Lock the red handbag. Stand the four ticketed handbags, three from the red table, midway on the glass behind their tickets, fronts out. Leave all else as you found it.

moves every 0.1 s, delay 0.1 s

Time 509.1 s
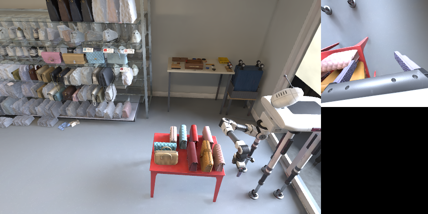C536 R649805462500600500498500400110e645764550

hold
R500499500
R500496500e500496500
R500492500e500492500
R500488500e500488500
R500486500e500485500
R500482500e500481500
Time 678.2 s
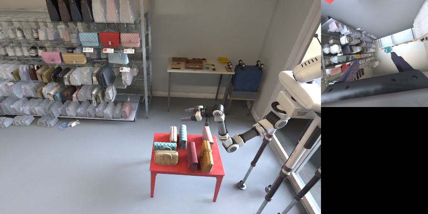C536 R539690486416542533463499407092e628747469

B497535504
B498533504
B498530504
B498528504
B498525503
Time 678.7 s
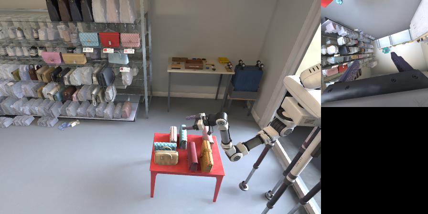C536 R539690467415542532465499406092e628747451

B499523502
B499520502
B499518502
B499515502
B499512502
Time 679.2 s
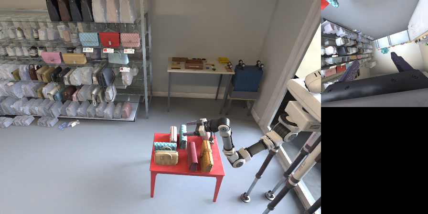C536 R539690455415542531465499406092e628747440

B499509501
B500507501
hold
B502503501
B508508502
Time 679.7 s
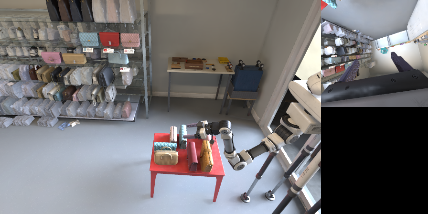C536 R538690451415542531466499406092e627747436

B517518504
B527528506
B533535508
B536537509
B534535509
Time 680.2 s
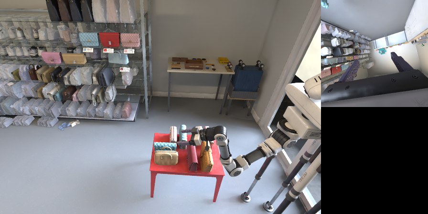C536 R525690434414542529468499405092e614747421

B529530507
B521522505
B511511502
hold
hold
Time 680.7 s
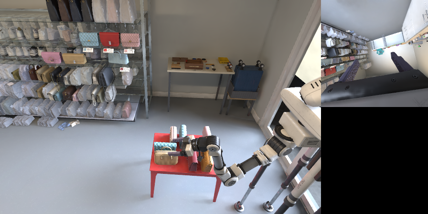C536 R515690421414542528469499405092e605747409

hold
hold
hold
hold
R503511505500503499510
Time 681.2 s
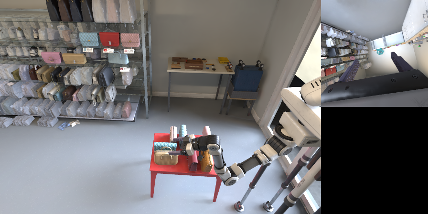C536 R515690422414542528469499405092e605747410

R505525511499506499500
R508541517498509498500
R511549522498511497500
R513554524498513497500
R513556524498513497500
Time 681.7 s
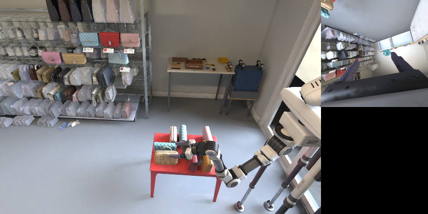C536 R520710430421546539455498411095e614759413

R513557524499513498500
R514557523499513498500
R515556523499514498500
R516555522498514499500
R516555522499514499500
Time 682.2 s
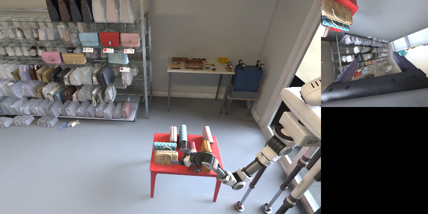C536 R527738442433550555435497424102e629774418

R517556522499514500500
R517555523500514500500
R518555522500514501500
R519554522501514501500
R520555522502514501500
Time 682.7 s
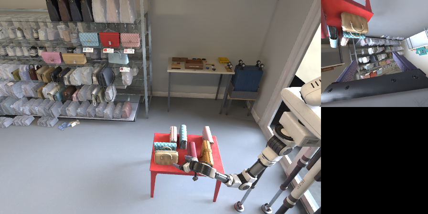C536 R536766453448549570419496442102e644783422

R521554523503515502500
R521553523503515503500
R523551523504516503500
R524550523506516503500
R526550522507516503500
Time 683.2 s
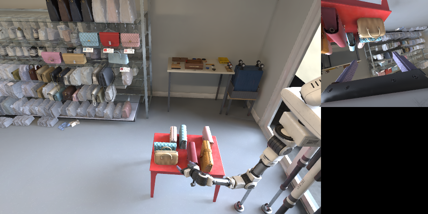C536 R547792465467542585406495465102e654787426

R528549522508516503500
R529545521510517503500
R529542519512516503500
R529536516513515503500
R528531514514514502500
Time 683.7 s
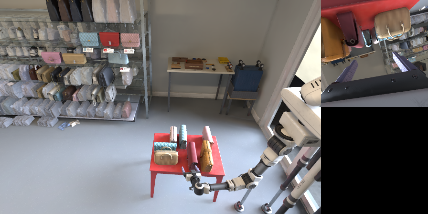C536 R562815475490524597401494491102e656787427

R526524512514514501500
R524519509514512501500
R519514506511509501500
R513510504508506500500
R507505502504504500500
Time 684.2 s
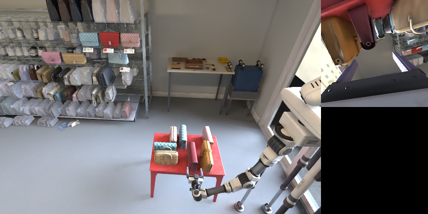C536 R573824479508503600401493509102e650785427

hold
hold
hold
R501504510499500500500
R502509520498500500500
R503512529497500500500
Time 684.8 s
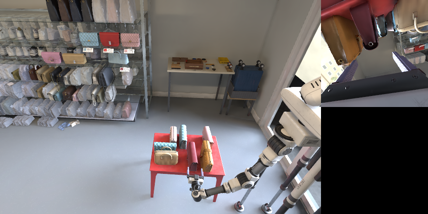C536 R574825481510502599401493510102e649785427

R503513532
R503513534498500500500
R503513533498500500500
R503510530
R503509527499499500500
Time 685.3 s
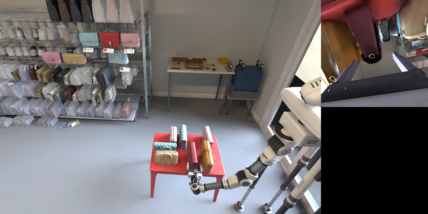C536 R575832497510506599401493511102e648785431

R502506525
R502506525
R502505525
R502505523
R502504519
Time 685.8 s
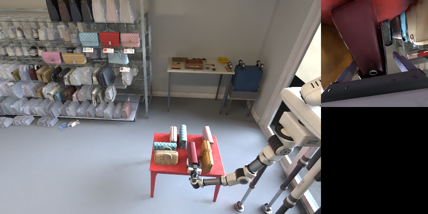C536 R577835510510506599401493510102e646784435

R502502514
R501501511
R500500509
R500500506
hold
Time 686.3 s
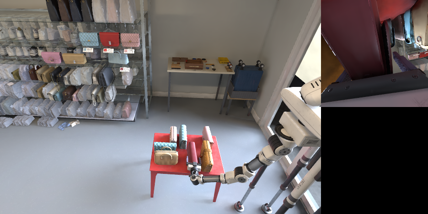C536 R577836516510506599401493510102e645783437

hold
R500500500500500500460
R500500500500500500460
R500500500500500500460
hold
hold
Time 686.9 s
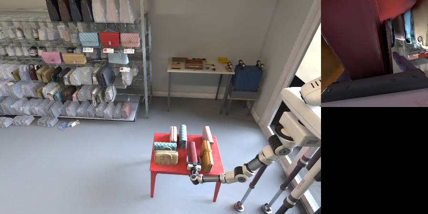C536 R577836517510506599401493510086e645783437

R500500500500500500460
R500500500500500500460
R501500500499500500460
R501500500499500500490
R500500500500501500490
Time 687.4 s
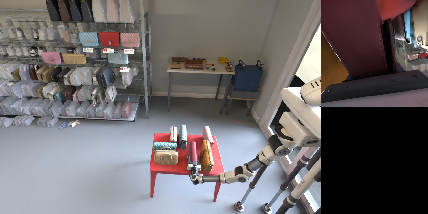C536 R578836517509507599401493510064e646784437

R500500500500501500490
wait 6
R500500501
hold
hold
R500493499500499499500
R499486498500497499500
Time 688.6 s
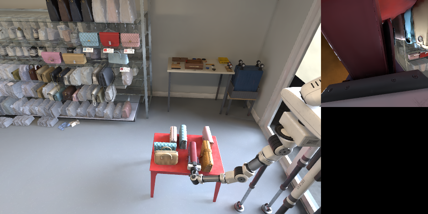C536 R578836517510506599401493510064e646784437

R499478496501496500500
R499475495502496500500
R499478496502497500500
R499483497502498500500
R499490499
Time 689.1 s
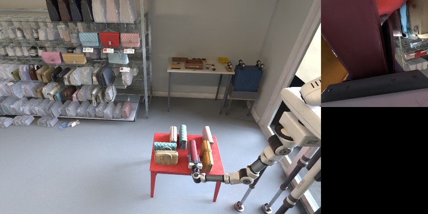C536 R577826515504507600400493504064e656787435

R500495499501499500500
hold
hold
hold
R499488496502500500500
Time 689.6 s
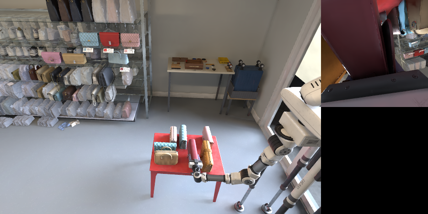C536 R577824515503507600400493503064e657787435

R499474491
R498459485502500500500
R498449482
R498444480
R498442479
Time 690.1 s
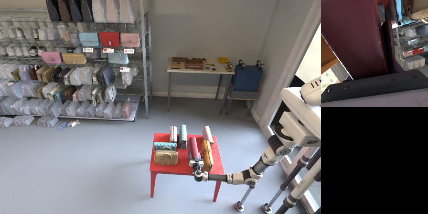C536 R576808509503506600400494503064e662789433

R497442479
R493442480503499501500
R481446485503494501500
R468450489502488500500
R458454491501483500500
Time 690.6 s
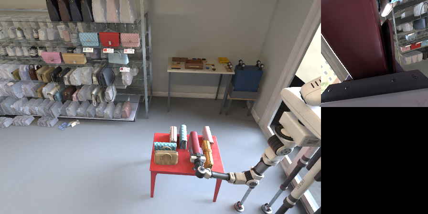C536 R571780499498504600400493498064e661788432

R453457491501480500500
R451458489502480500500
R452458487502480500500
R453458483501480500500
R454458480501479501500
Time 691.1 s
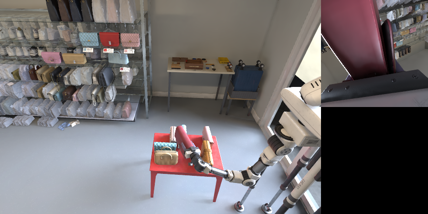C536 R548759494465504593407494465064e652786432

R455458477501479501500e478492495
R456458476501480500500
R458457473501480500500
R460457471501480501500
R462458468501479501500
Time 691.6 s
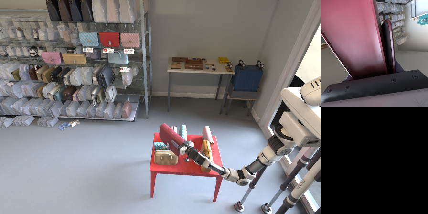C536 R526738482434505575424494435064e640781430

R463458466501479501500
R466458464501479501500
R469457463500480501500
R472457460500480500500
R474458460501480500500
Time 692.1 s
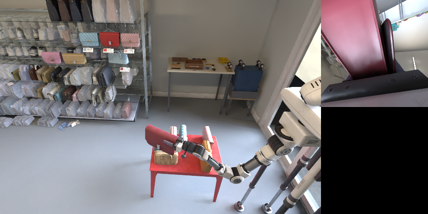C536 R508717465412505548452493412064e626773430

R477459460501480501500
R481462462500481501500
R486469469500485501500
R491478478500490501500
R495489489500495501500
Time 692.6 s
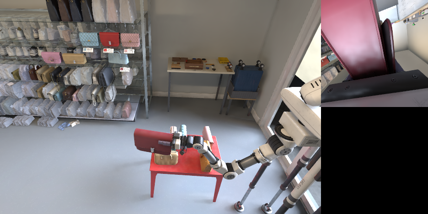C536 R499700447402505519481494402064e615764432

hold
hold
hold
B498498500
R500498500500500502500 B492491500
B484482500
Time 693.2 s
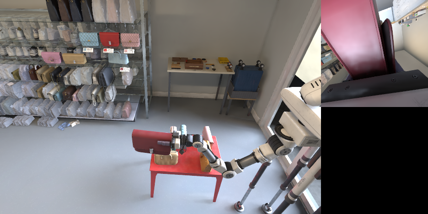C536 R498698446401505516483494402064e616763433

B476473500
B470466499
B467462499
B466462499
B469464500
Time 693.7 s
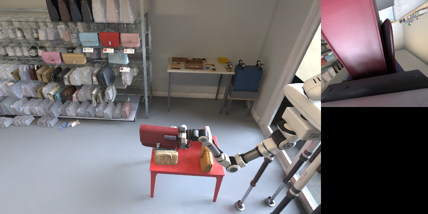C536 R512698461401504516483494402064e631763449

B473469500
B480477500
B488487499
hold
R499500498500500501500 B501498500
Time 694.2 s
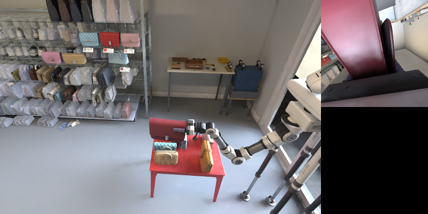C536 R523698474401504517483494402064e640763460

B501497501
B500492500
B499489500
B499486500
B499483500
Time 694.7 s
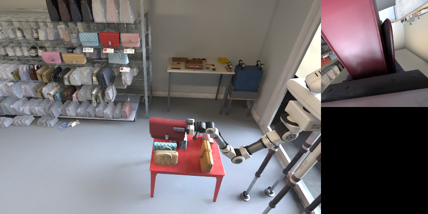C536 R523698476401504516483493402064e640763463

B499480500
B499478500
B499476500
B499473500
B499470500
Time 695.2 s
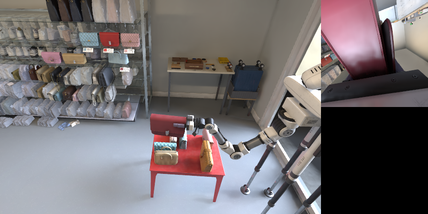C536 R524698487401504516483493402064e641764475

B499468500
B499466500
B498465500
B498463500
B498460500
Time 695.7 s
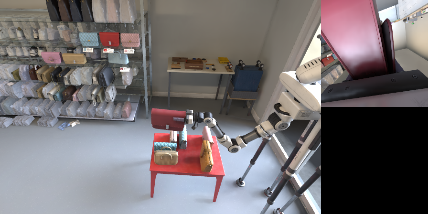C536 R525698504401504516483493402064e642764492

B498458500
B498457500
B498456499
B499455500
B498453500
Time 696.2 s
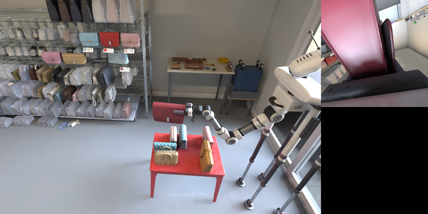C536 R526698525401504517483493402064e644764514

B498452500
B498452500
B498452500
B498451500
B498450500
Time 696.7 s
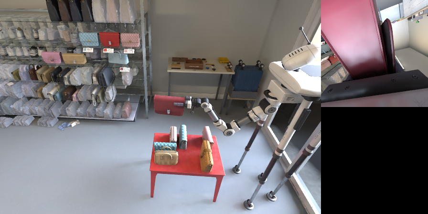C536 R528698549401504517483493402064e645764538

B498450500
B498450500
B498451500
B498451500
B498452500
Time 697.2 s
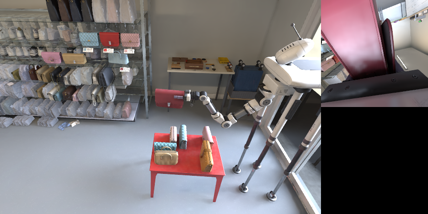C536 R530698574401504517483493402064e647764563

B498453500
B498454500
B498455499
B498456499
B498457500
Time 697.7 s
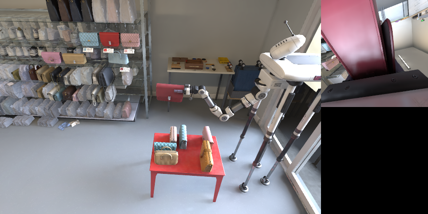C536 R532698598401504517483493402064e649764586

B498459500
B499461500
B499463500
B499464500
B498466500
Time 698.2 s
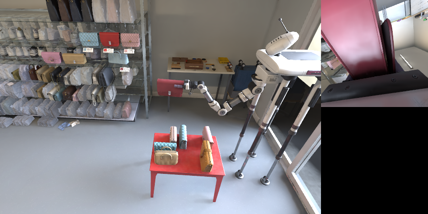C536 R533698618401504517483493402064e650764606

B499469500
B499472500
B499474500
B499476500
B499478500
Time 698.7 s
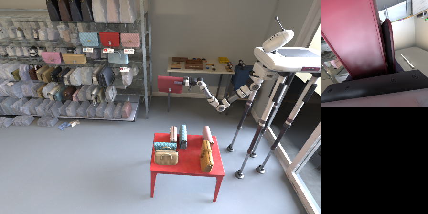C536 R534698633401504517483493402064e651764620

B499481500
B499484500
B500487500
B500490500
B500493500
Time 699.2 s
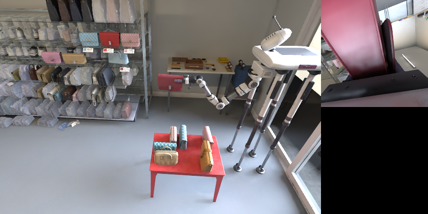C536 R535698642401504517483493402064e652763628

B499496500
hold
B502496500
B505491500
B508483500
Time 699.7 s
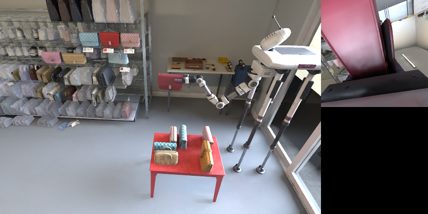C536 R535698643401504517483494402064e651763630

B510477500
B513472500
B515467500
B517463500
B519460500
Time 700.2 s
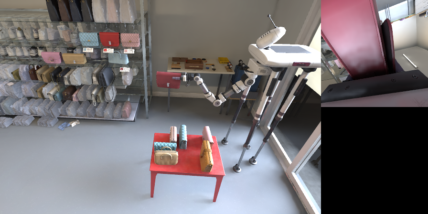C536 R529698657401504517483494402064e645764645

B520457500
B521456500
B521455500
B521455500
B520456500
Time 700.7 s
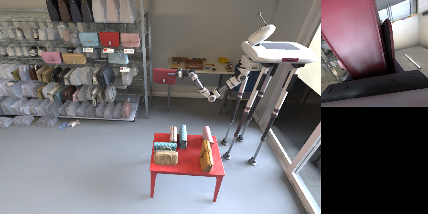C536 R519698679401504517483493402064e635763668

B519459500
B518462499
B516466500
B514471500
B511476500
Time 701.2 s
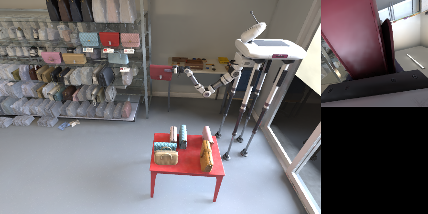C536 R511698699401504517483493402064e627763687

B508482500
B505488500
B503494500
B504497500
B510497500
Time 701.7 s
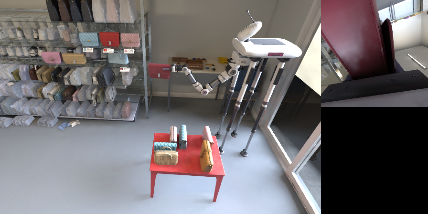C536 R508698706401504517483493402064e625764692

B519495500
B529492500
B538489501
B546487501
B552485501
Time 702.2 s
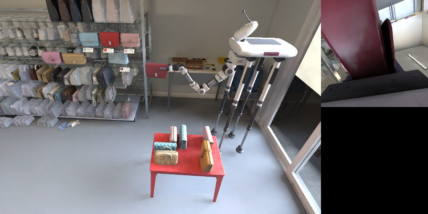C536 R495698710401504517483493402064e610764697

B558483501
B563481501
B568480501
B570480501
B572480502
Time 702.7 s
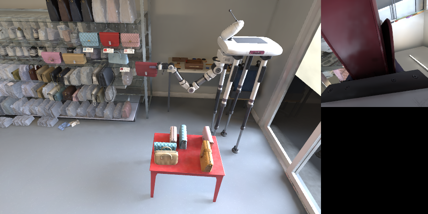C536 R464698719401504516483493402064e578763707

B572480502
B572479501
B570480501
B567481501
B562482501
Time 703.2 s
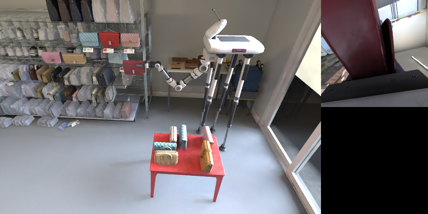C536 R428698729401504516484493402064e542763717

B557483501
B551485501
B544488501
B536490501
B527492500
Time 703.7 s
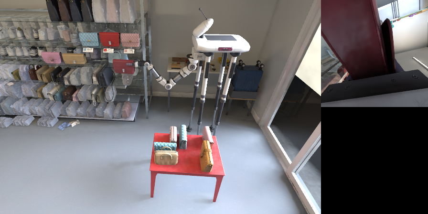C536 R402698736401504515484493401064e518763724

B518494500
B509497500
hold
hold
hold
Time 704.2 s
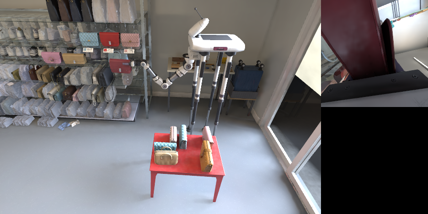C536 R396698738401504515484493401064e513763726

hold
hold
hold
R497499512500501501500
R493501525
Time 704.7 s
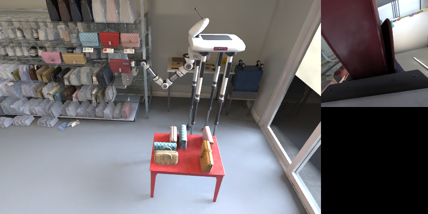C536 R396698738401504515484493401064e513763726

R491502538
R492503544500499501500
R495502547500497501500
R497503548500496501500
R498502548501496501500
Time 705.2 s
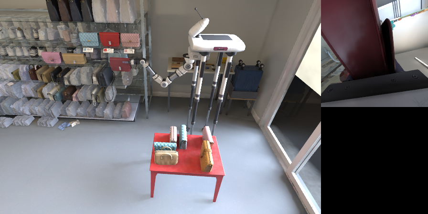C536 R392700758401504513487493401064e512761737

R498503547501497501500
R500502541500498500500
R501501534500498501500
R502500527
R502501522500499501500
